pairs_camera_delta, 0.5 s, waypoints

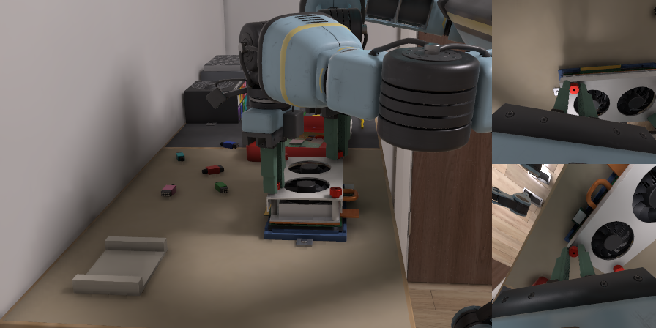R 160 -24 1126, 3 95 31, -76 23 -62, 16. L 43 28 980, 4 95 31, 44 -29 85, 16. Base. Camera 409, -4 -95 -31

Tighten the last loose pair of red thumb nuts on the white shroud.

R: position x=+0 y=+0 z=+0 rotation rx=+0.6 ry=+15.2 rz=+4.9 grip=-7 | L: position x=-1 y=+0 z=+0 rotation rx=+0.7 ry=+15.7 rz=+5.2 grip=-7 | base forward=+0 left=+0 turn_left=+0.0
